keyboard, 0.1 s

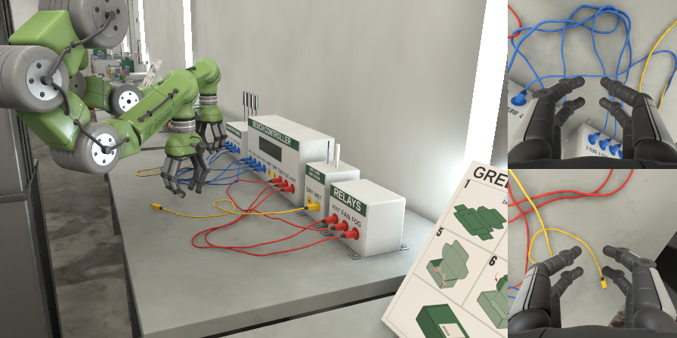R -171 370 1057, 1 100 0, -76 1 -64, 30, tips 18 -23 147, 18 23 146, -18 23 147, -18 -23 146. L -149 361 1444, 0 100 -1, -85 1 52, 22, tips 18 19 147, 18 -19 147, -18 -19 147, -18 19 147. Base. Camera 454, 0 29 96, 100 0 0

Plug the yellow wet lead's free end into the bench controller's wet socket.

R> a18 f6 w11 q3 L> a13 w23 q2
